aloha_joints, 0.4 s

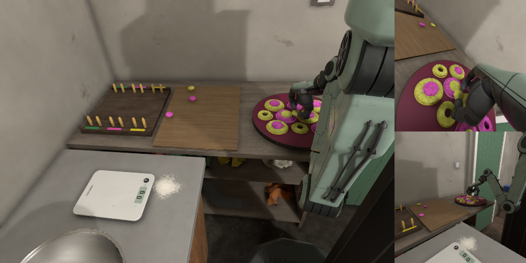R joints 96 1 139 19 -106 -19, 118 -397 68, 1 0 -100, 41 -91 0, 14, tips 22 33 129, 23 78 130, 8 54 76, -13 52 68. Torso joints 613. Base. Camera 251 389 642, 24 -72 -66, -97 -25 -8
[1.683, 0.018, 2.418, 0.334, -1.848, -0.338, 0.12, 0.022, 0.033, 0.129, 0.023, 0.078, 0.130, 0.008, 0.054, 0.076, -0.013, 0.052, 0.068, 0.613, 0.000, 0.000, 0.000]

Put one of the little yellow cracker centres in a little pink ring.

[1.897, 0.106, 2.297, 0.380, -1.840, -0.423, 0.00, 0.022, 0.038, 0.127, 0.024, 0.072, 0.128, 0.008, 0.053, 0.077, -0.013, 0.052, 0.068, 0.613, 0.000, 0.000, 0.000]
